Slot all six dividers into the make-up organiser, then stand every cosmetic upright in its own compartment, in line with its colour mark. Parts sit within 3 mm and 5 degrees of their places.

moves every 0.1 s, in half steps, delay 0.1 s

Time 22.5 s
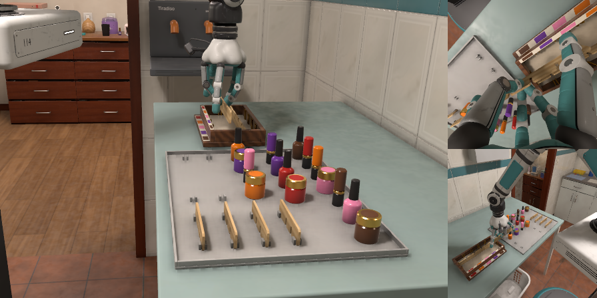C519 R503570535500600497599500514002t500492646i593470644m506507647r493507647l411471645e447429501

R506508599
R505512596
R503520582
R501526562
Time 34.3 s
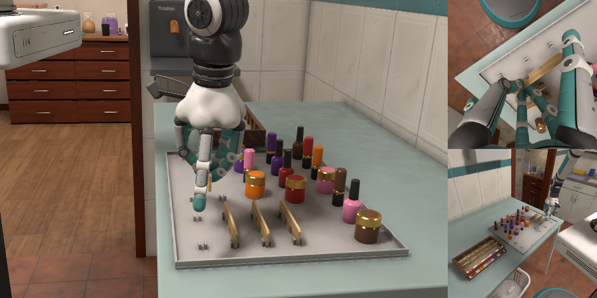C519 R498572426497599513597500525002t500492646i596469642m505507648r493508647l403469642e447426442

R510488609500474500500
R510494609500472500500
R508498609502472500500
R508498609502470500500
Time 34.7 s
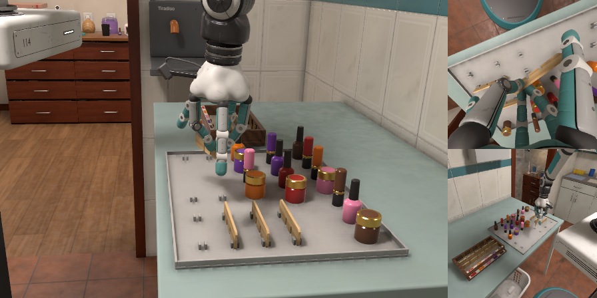C519 R501569450494599510590501543002t500492646i596469642m505507648r493508647l405469643e448422456

R510498609500468500500
R510498609500468498500
R510498609501470498500
R508498607502468500500
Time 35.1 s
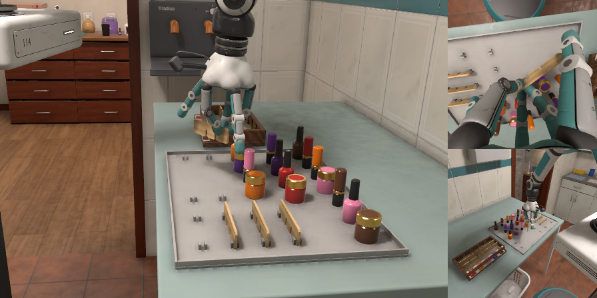C519 R503569474492599508577501563002t500492646i596469642m505507648r493508647l405469643e450423468

R508498607502468500500
R510498607501468498500
R510498607500466498500
R510498607500466500500
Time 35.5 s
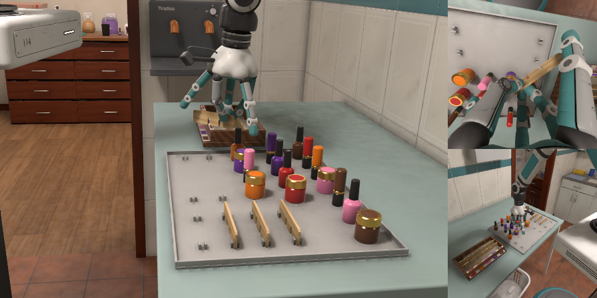C519 R505569498491599506560500580002t500492646i596469642m505507648r493508647l405469643e451425481

R510498609502468500500
R508498607501468498500
R508498607501468498500
R510498607501470498500m492489492r508493494
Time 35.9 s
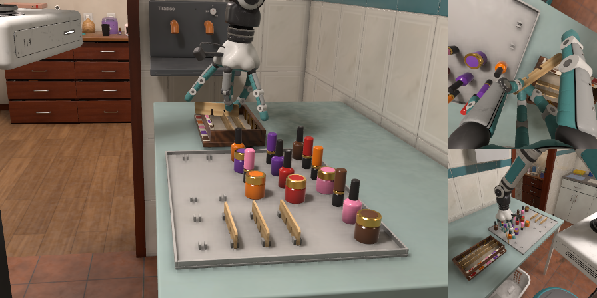C519 R508569522490599503538501593002t500492646i596469642m505507648r493508647l405469643e452430493

R510498607502470500500
R510498607502470500500
R510498607501472498500
R508500607501474498500
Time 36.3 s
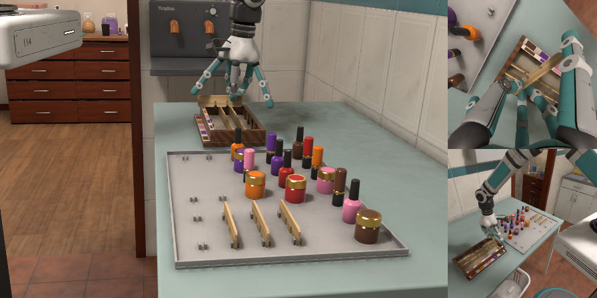C519 R510569546490600501515501599002t500492646i596469642m506507648r494508647l405469643e453437505

R508502607501474498500
R510506607501476498500
R509512603502478500500
R507520587500484500500
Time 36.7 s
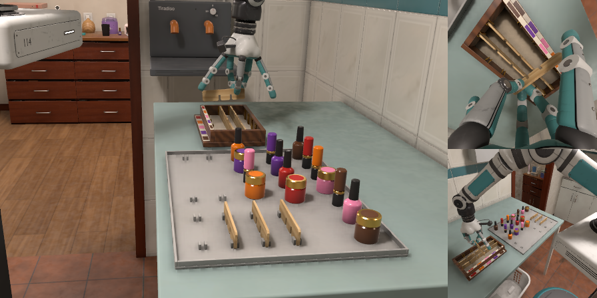C519 R513570571492600499496501600002t500492646i596469642m506507648r494508647l405469643e453449517

R504526565501488498500
R501526539501492498500
R499520515
R499510502
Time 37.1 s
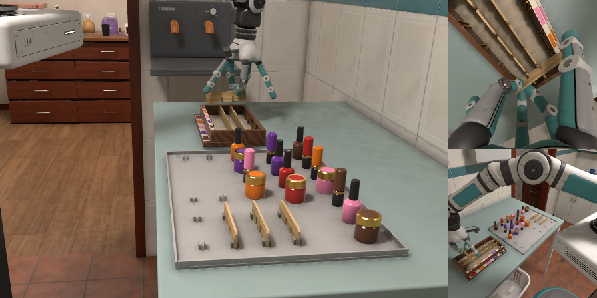C519 R514575586492600498486501599002t500492646i596469642m506507648r494508647l405469643e454463525

R498502499502500500500
hold
hold
hold
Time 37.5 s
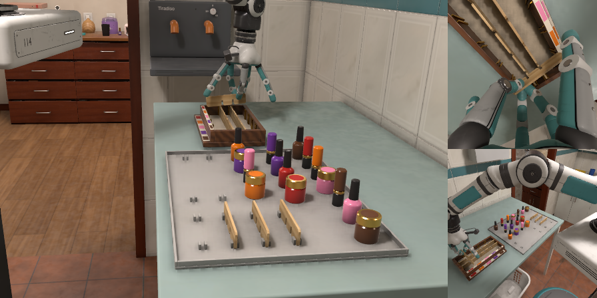C519 R514577586492600499485500599002t500492646i596469642m506507648r494508647l405469643e455464526

hold
R499496496
hold
R497496497
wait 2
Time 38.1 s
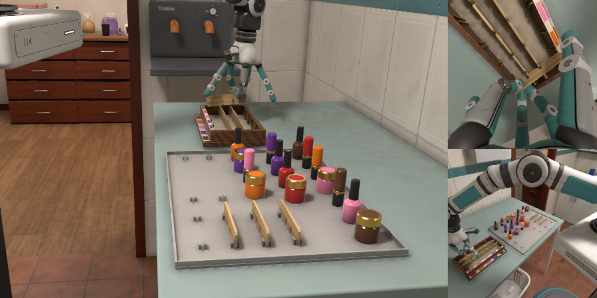C519 R515577586492600499485500599002t500492646i596469642m506507648r494508647l405469643e455464525

hold
R499504496500502502500
R501510496499504504500r507493495
R501510496
R499508496500502502500
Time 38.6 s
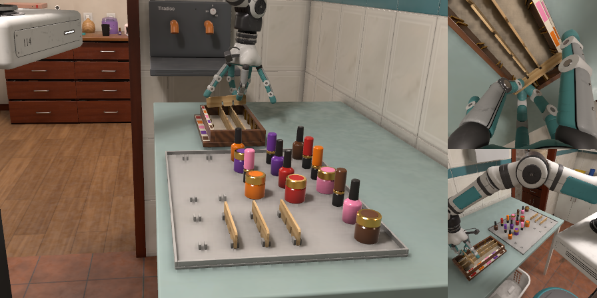C519 R515578586491600498487500599002t500492646i596469642m506507648r493508647l405469643e455466526

R497508497
R498508499
R496506499
R495504497
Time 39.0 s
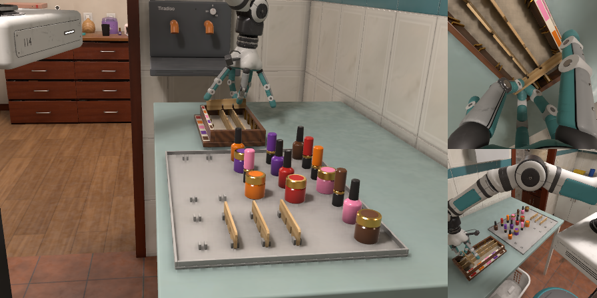C519 R515581586489599498488500599002t500493646i596469642m506507648r493508647l405469643e456468526

R495502497
R495502497500500502500
R498504499499500504500
R500504498499500506500
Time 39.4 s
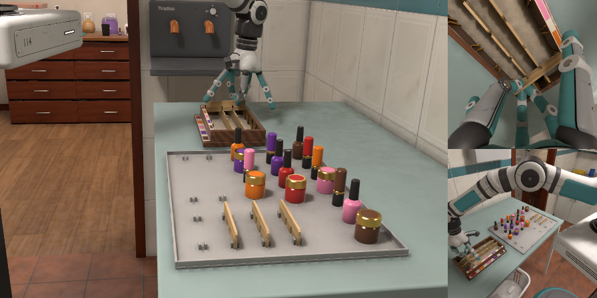C519 R514582586489599499488500599002t500493646i596469642m505507648r493508647l405469643e456469526

R500504498
R499504496500500502500
hold
hold
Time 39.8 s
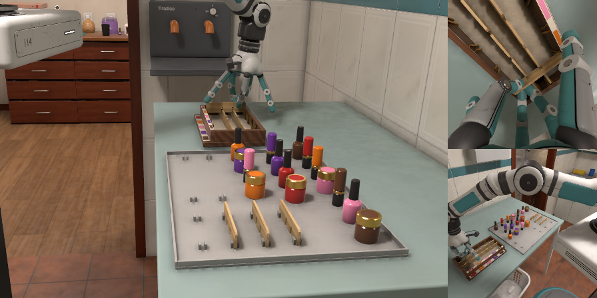C519 R515583586486599498488500599002t500493646i596469642m506507648r493508647l405469643e457472526

hold
R498502499
R500508500
R500512498
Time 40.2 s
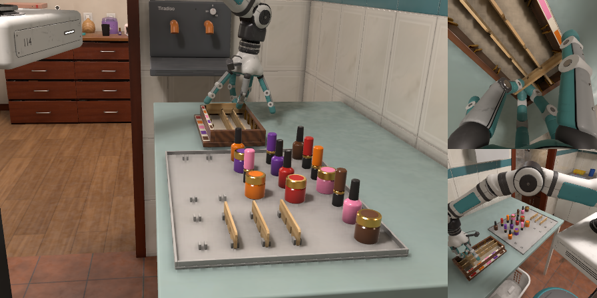C519 R515584586486599498488500599002t500493646i596469642m506507648r493508647l405469643e457473526

R498512499
R497512497
R498510499
R498508499500500502500
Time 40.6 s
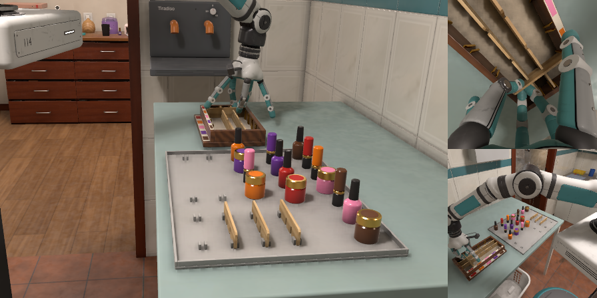C519 R515588586486599498488500599002t500493646i596469642m506507648r493508647l405469643e458476526

R498506499
hold
hold
hold
R497502497499500502500t500506497m496495497r503497498
